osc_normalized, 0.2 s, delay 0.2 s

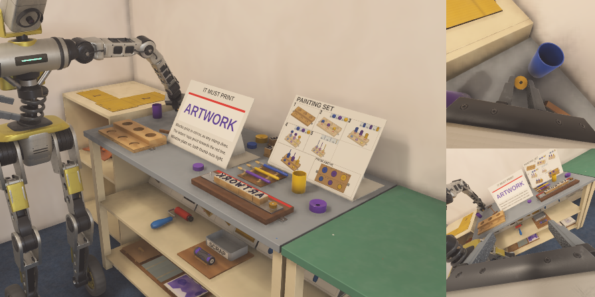R 388 -171 1141, 10 92 -38, 97 -18 -18, 110. L -98 798 834, -45 50 -74, 74 67 0, 25. Base. Camera 1915 -591 1579, -71 60 -37, 64 76 0

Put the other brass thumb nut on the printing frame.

[0.000, 0.000, 0.000, 0.000, 0.000, 0.000, -1.00, -0.037, -0.089, 0.198, -0.007, 0.008, 0.076, 0.72, 0.000, 0.000, 0.000]
